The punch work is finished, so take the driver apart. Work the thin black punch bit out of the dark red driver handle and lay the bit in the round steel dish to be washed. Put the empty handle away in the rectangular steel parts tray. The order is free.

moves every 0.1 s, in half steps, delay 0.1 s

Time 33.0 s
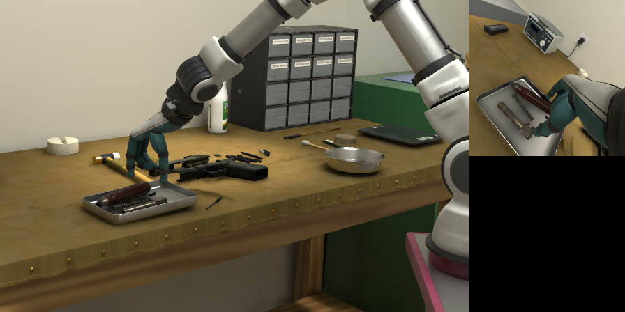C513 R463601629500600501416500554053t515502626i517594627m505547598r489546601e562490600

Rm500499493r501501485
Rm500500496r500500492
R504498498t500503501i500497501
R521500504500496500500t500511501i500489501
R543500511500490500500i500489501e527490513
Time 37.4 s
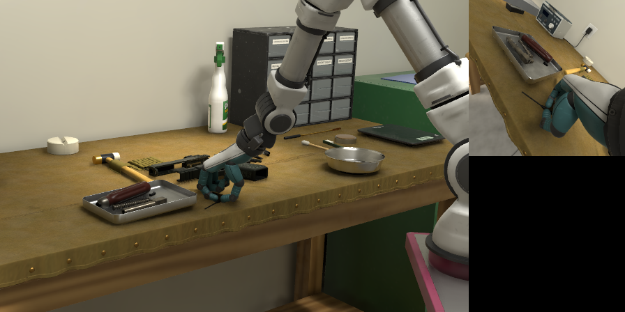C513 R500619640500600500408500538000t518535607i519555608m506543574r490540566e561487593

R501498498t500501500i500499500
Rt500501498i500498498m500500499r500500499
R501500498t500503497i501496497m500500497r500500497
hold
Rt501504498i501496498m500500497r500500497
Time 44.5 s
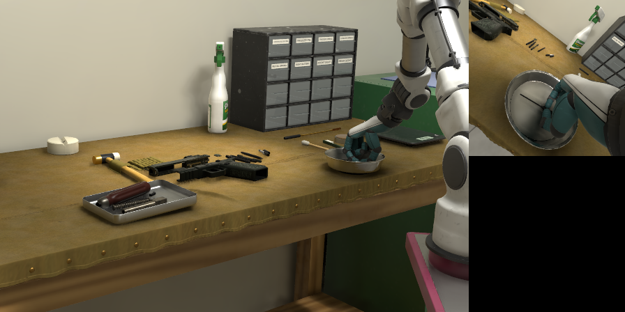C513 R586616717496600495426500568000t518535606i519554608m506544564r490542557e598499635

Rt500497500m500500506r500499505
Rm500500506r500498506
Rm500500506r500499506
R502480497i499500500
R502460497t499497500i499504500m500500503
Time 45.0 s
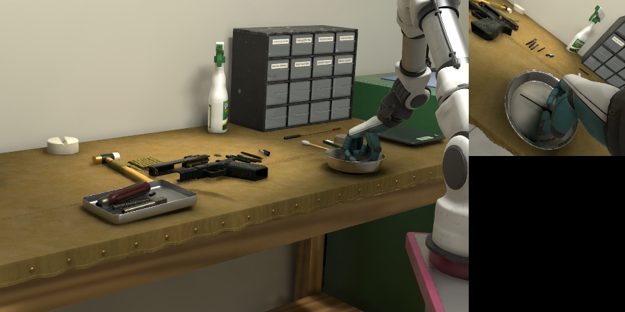C513 R586616716496600495426500568007t518531606i518563608m506544572r490540564e598499635

R501442498t499491501i499509500r500500501
R504434498i499509500
R504424491t499494500
R504418483
R506414473
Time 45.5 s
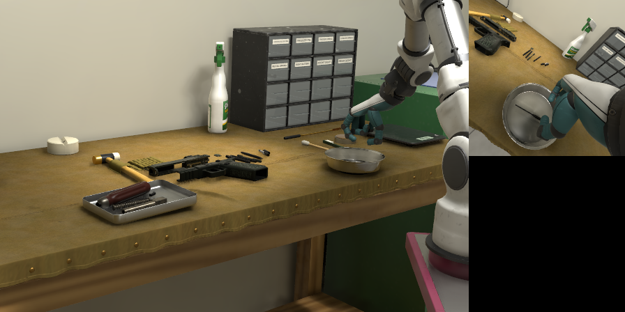C513 R587600715496600496426500568021t517522607i517572608m506544574r490540566e597492628

R509416463
R512420453
R512424448
R508446462
hold
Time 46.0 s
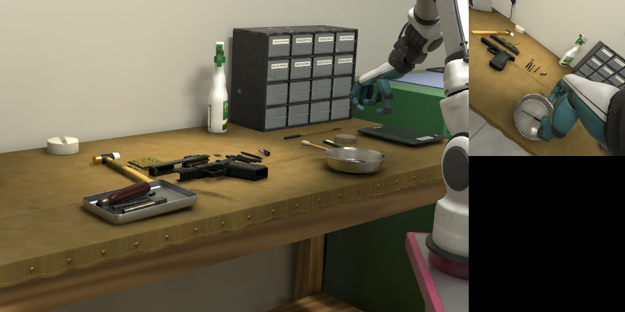C513 R589580705496600496427500568021t516522607i517572608m506544574r490540566e599481611

hold
R503498499
hold
hold
hold
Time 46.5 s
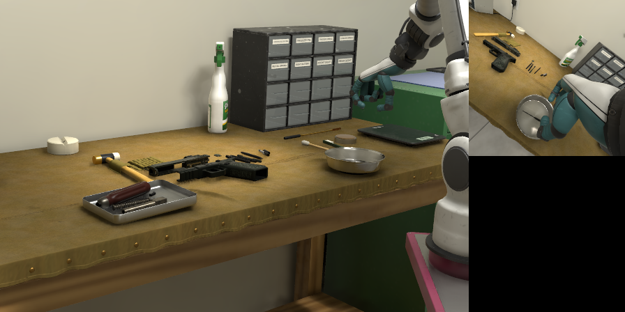C513 R589579704496600495426500568021t516522607i517572608m506544574r490540566e600480609

R504498498
hold
hold
hold
hold
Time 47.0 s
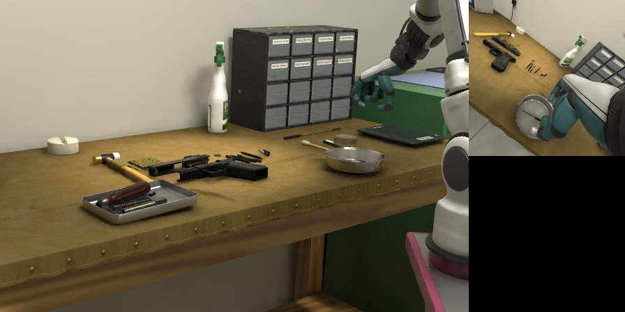C513 R589579704496600496426500568021t516522607i517572608m506544574r490540566e600480609

done
